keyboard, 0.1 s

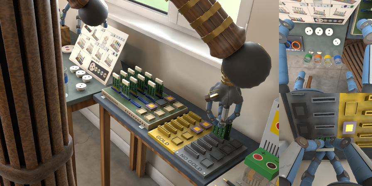R 366 716 1028, 0 100 -1, 15 1 99, 15, tips 0 -18 178, 14 -5 177, -3 17 178, -17 4 177. L -259 494 1533, 0 100 3, 100 0 -7, 195, tips 0 110 179, 110 0 179, 0 -110 179, -110 0 179. Base. Camera 791, 2 50 86, 100 -5 0

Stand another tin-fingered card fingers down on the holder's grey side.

R> z11 thumb 0 -3 0 index 4 1 0 middle 1 3 0 ring -3 -1 0
